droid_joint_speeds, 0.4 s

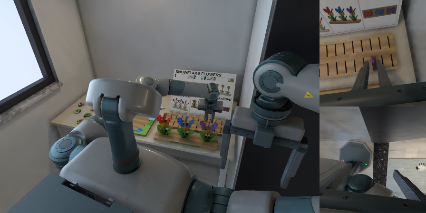R joints 6 122 58 140 -21 95 -109, 185 -278 421, 0 0 -100, 0 -100 0, 128. L joints 96 0 -110 58 -93 68 70, 801 -30 87, 34 5 -94, 15 -99 0, 22. Torso joints 613. Base. Camera -216 -247 845, 74 40 -54, 44 -89 -5

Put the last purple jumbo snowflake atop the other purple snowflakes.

[0.00, 0.00, 0.00, 0.00, 0.00, 0.00, 0.00, 0.00, -0.07, -0.01, -0.03, -0.02, -0.04, -0.06, 0.01, 0.83, 0.000, 0.000, 0.000, 0.000]
